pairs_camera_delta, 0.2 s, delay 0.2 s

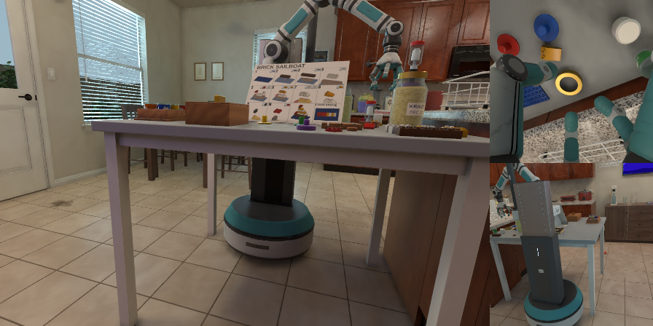R 661 -360 1170, -11 99 9, 97 13 -23, 60, tips 0 -38 146, 112 -36 129, 22 31 146, -22 31 146, -113 -37 129. Base. Camera 888, 3 -98 -21

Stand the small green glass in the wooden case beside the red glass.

position x=+78 y=+51 z=+69 rotation rx=+0.1 ry=-1.0 rz=-0.5 grip=+1 thumb thumb_x=+0 thumb_y=+0 thumb_z=+0 index index_x=-1 index_y=+0 index_z=+1 middle middle_x=+0 middle_y=+0 middle_z=+0 ring ring_x=+0 ring_y=+0 ring_z=+0 little little_x=+0 little_y=-1 little_z=+0 | base forward=+0 left=+0 turn_left=+0.0
